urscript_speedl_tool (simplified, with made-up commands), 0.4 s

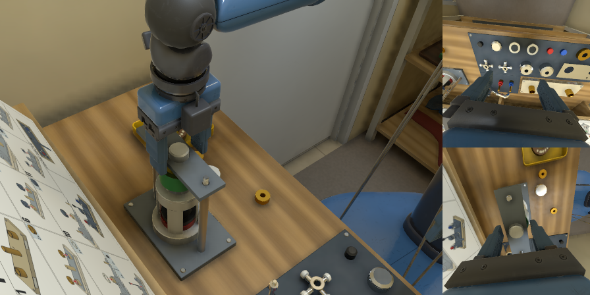R -25 517 465, 0 100 0, 79 0 62, 58. L 337 519 306, -23 96 -15, 54 0 -84, 94. Base. Camera 703, 5 73 68, 100 -6 0

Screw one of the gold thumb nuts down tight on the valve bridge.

right: speedl(in_tool([0.008, 0.009, -0.070, 0.00, 0.00, 0.00]), a=5)
right: rq_move(98)
left: speedl(in_tool([0.000, 0.000, 0.000, 0.00, 0.00, 0.00]), a=5)
left: rq_move(0)
set_base([0.000, 0.000, 0.000])
